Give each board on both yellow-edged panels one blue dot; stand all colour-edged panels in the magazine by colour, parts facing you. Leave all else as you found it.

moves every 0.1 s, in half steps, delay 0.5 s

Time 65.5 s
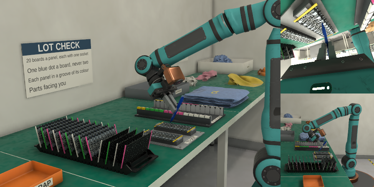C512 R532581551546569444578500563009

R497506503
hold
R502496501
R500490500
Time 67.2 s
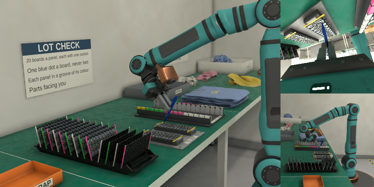C512 R526580555546569444578500563009

hold
hold
hold
hold
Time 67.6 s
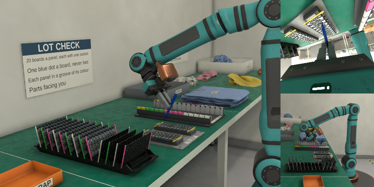C512 R526577555546569444578500563009

R495472498502500505500
R478450495507496510500
R440454486516490523500
R402480478527482536500
R373510471534476546500
R356526468538474552500
R353530467539474555500
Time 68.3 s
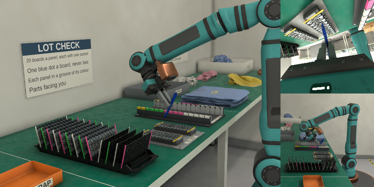C512 R526577555546569444578500563009

R348532467541474556500
R348532467541474556500
R346530468541472556500
R348530467541472556500
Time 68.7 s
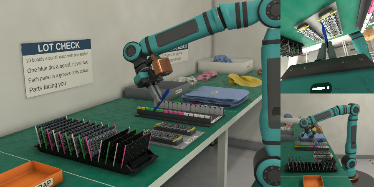C512 R511573552537583459571504571009

R352534469539474555500
R373552471533478548500
R399572476527482538500
R437584485517488525500
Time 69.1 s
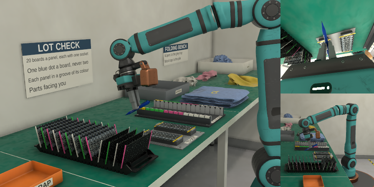C512 R487578547515597483559505581009

R468582492
R490564498
R500544500
R502524501
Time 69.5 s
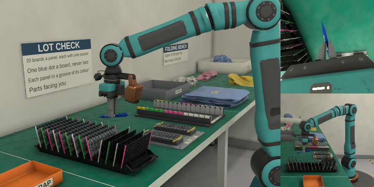C512 R465585543490599503546502589009

R503514499
hold
hold
hold
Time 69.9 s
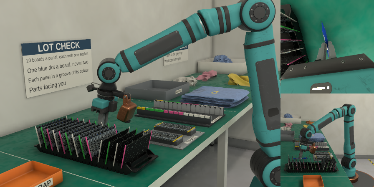C512 R459597542481598508542500591009

hold
R502496501500500500510
R502496501500500500504
R504480500
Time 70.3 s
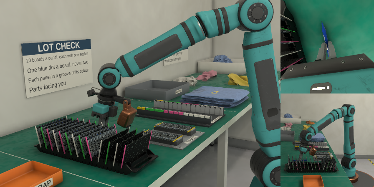C512 R459600541481598508542500591009

R511452496
R518416490500502500500
R526384481499508502500
R538380460497522503500
R549398430493542506500
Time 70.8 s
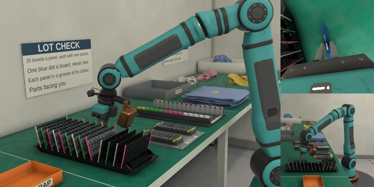C512 R459600542481598508542500591013

R560428406489562506500
R563454390488574508500
R563468384486580507500
R565474380486582507500
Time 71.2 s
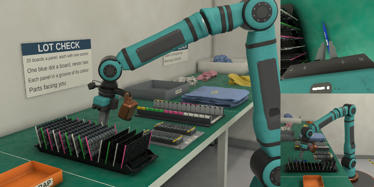C512 R461588540481598509544501590013

R565478380486582507500
R565478380485582509500
R565478380484582510500
R564478382484582510500
